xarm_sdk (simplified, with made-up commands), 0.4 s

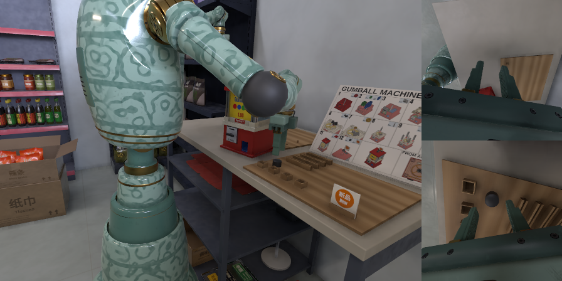R 386 -312 887, 0 -1 -100, 87 49 0, 50. L 507 339 1187, 0 0 -100, 95 -30 0, 30. Base. Camera -174 -877 1143, 45 84 -29, 88 -47 3
right.set_servo_cartesian([386.1, -312.0, 887.2, -179.7, 0.2, 119.5])
right.set_gripper_position(385)
left.set_servo_cartesian([507.3, 339.4, 1186.7, -179.9, 0.0, 72.7])
left.set_gripper_position(231)
base.move(0.0, 0.0, 0.0)

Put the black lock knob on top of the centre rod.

right.set_servo_cartesian([387.0, -312.2, 871.7, -179.8, 0.2, 119.3])
right.set_gripper_position(362)
left.set_servo_cartesian([507.3, 339.3, 1186.6, -179.9, 0.0, 72.6])
base.move(0.1, 0.0, 0.0)
